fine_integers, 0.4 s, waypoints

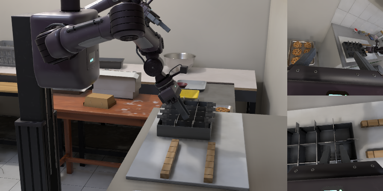R 491 -79 79, 56 -2 -83, -4 -100 0, 25. L 340 482 323, 73 -47 -50, -31 -87 38, 110. Base. Camera 561 -1433 554, -15 95 -29, 99 16 0
49141,-7929,7879,29917,-588,9134,2482,33958,48200,32319,23576,-1472,11927,11000,0,0,0

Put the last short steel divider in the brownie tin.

45572,-9468,14194,29905,-590,9102,2482,33924,48197,32333,23589,-1478,11931,11000,0,-1,1
